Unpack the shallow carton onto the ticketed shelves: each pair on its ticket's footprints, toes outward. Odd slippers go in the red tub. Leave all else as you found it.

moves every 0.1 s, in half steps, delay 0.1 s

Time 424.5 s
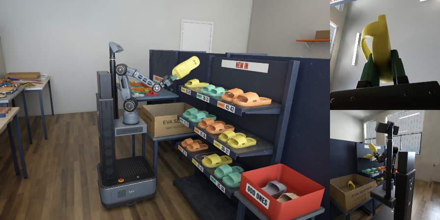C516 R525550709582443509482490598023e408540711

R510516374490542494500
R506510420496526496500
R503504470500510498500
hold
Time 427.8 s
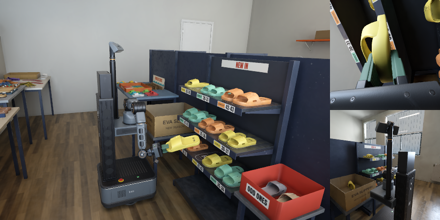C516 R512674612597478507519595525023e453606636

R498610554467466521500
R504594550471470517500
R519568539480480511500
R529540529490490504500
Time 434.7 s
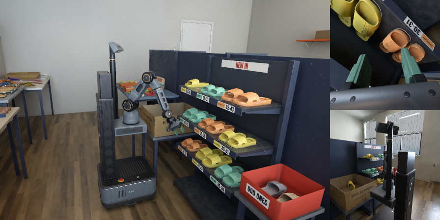C516 R535666675558582497426554539055e469553691

R487482526500514508500
R489482524500512506500
R489484524502510506500
R489482522500510506500
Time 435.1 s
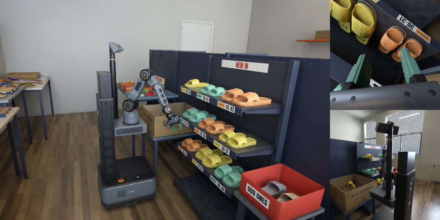C516 R532662680552585491427549547055e463548698

R489482522500512506500
R491490518502508506500
hold
hold
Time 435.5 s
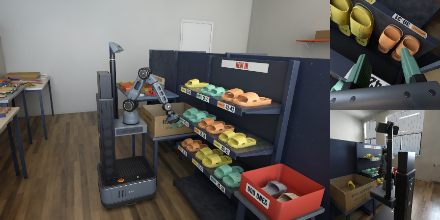C516 R530659684548587489428546553055e459546701

R500500500500500500500
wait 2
R500498502
R498492512500504502500
R491478534502510506500
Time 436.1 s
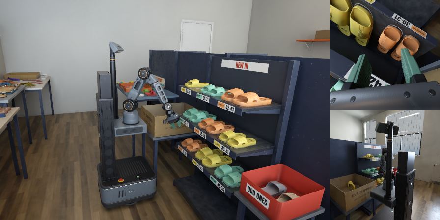C516 R530658685547587488428546553055e459546702

R484460557502520508500
R478444579502530510500
R477432595504538508500
R481428609506542506500
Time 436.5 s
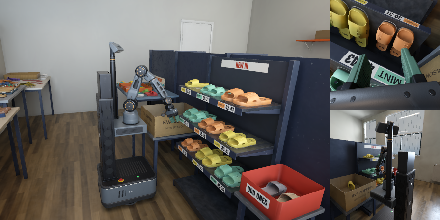C516 R526649698539590482436540565055e451542708

R488432616510544504500
R496440626512542502500
R502450634514538502500
R510464640518532503500
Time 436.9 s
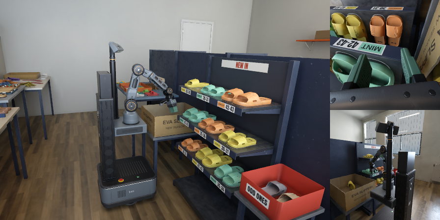C516 R524635723531592477459535584055e442540714

R516476642520528505500
R524488643522522507500
R530498643524516507500
R534508641524512509500
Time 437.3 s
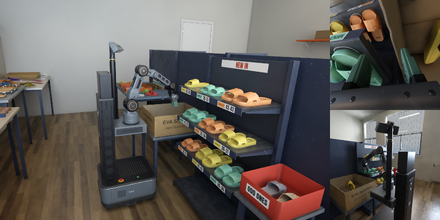C516 R528630753523596485475520595055e449543722

R536520639526510511500
R538540633526506511500
R538564617522502511500
R533596591516498510500
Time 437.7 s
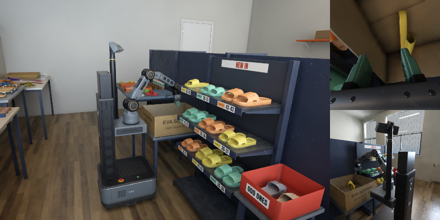C516 R535636782515599501481502598055e463552735

R528618563512498508500
R521626535508500504500
R512620516506500502500
R508598506
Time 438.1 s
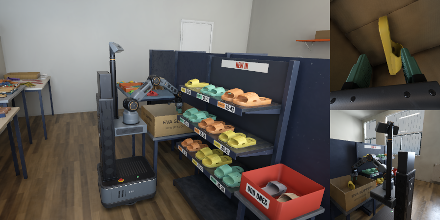C516 R540660794509599507481494598055e475567746

R506570502
R504536502
R502510500
hold
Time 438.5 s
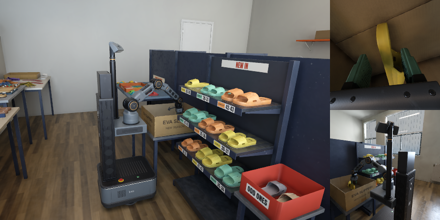C516 R541672795509599509481493598055e480575749

hold
R502518502498498500500
R506536504
R506544506
R506538504
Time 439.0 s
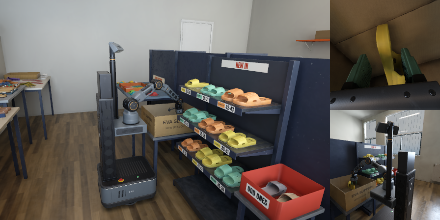C516 R542676795509599508480494598055e481578750

R504532504
R502528502498500500500
R502524502
R502520502
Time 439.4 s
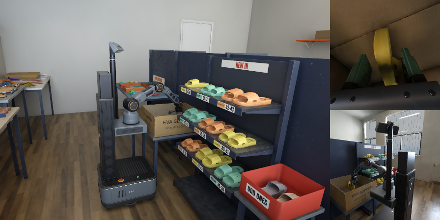C516 R543683796509599507480495598055e484583752

R502514500
hold
R500500500
R500500500500500500460
